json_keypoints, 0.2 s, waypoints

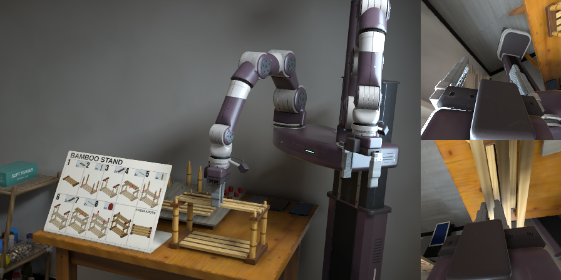R 443 -12 173, 1 -1 -100, -74 -67 0, 17. L 194 354 332, 1 1 -100, 1 -100 -1, 94. Base. Camera 1201 1410 695, -44 -87 -19, -89 44 5
{"right": {"points": [441.8, -10.6, 293.2, 456.6, 0.9, 173.2, 429.3, -24.0, 173.2]}, "left": {"points": [193.1, 353.8, 451.9, 194.3, 297.5, 331.6, 193.3, 411.5, 332.2]}, "base": [0.0, 0.0, 0.000]}

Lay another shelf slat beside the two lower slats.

{"right": {"points": [441.5, -10.6, 288.3, 450.2, -4.8, 168.4, 435.4, -18.3, 168.3]}, "left": {"points": [193.3, 354.0, 451.8, 194.4, 297.7, 331.5, 193.5, 411.7, 332.1]}, "base": [-0.1, 0.0, 0.000]}
